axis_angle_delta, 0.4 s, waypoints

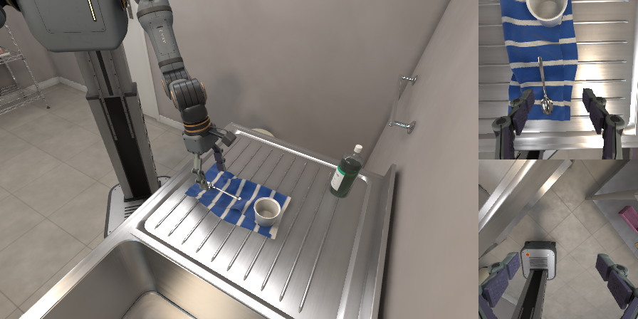R 641 -216 201, 0 0 -100, 0 -100 0, 106. L 574 316 100, 19 18 -96, 70 -71 1, 73. Camera 1059 226 601, -71 24 -67, 28 96 5

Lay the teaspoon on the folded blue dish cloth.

right position: 0.0 -0.1 0.0; rotation: 0.72 -0.70 0.03 0.1
left position: 2.7 -6.6 5.5; rotation: 0.22 -0.24 -0.95 13.8; gripper: 10.6
